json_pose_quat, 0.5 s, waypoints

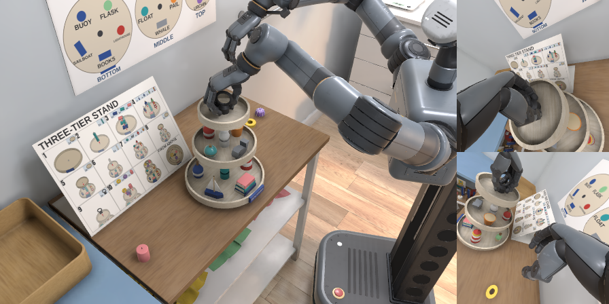R 600 -129 304, 0 0 -100, 77 64 0, 42, tips 17 18 124, 26 76 125, 6 76 125, -13 40 67. L 599 118 294, -1 0 -100, -96 -27 1, 21, tips 18 -29 123, 25 -65 124, 6 -68 124, -14 -62 121. Base. Camera 392 1018 970, 16 -72 -68, -98 -21 0
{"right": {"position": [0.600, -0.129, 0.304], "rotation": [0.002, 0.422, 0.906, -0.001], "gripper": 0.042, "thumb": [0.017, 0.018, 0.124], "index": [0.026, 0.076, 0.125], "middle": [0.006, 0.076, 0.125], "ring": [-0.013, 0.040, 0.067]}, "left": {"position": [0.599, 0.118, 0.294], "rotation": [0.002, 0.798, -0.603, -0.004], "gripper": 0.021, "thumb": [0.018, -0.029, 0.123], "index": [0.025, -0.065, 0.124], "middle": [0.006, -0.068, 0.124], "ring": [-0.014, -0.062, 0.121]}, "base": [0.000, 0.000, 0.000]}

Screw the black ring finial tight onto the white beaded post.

{"right": {"rotation": [0.002, 0.422, 0.906, -0.002], "middle": [0.006, 0.077, 0.125]}, "left": {"position": [0.600, 0.121, 0.295], "rotation": [-0.001, 0.373, -0.928, 0.000], "gripper": 0.006, "thumb": [0.018, -0.047, 0.118], "index": [0.024, -0.057, 0.122], "middle": [0.006, -0.063, 0.123]}, "base": [0.000, 0.000, 0.001]}
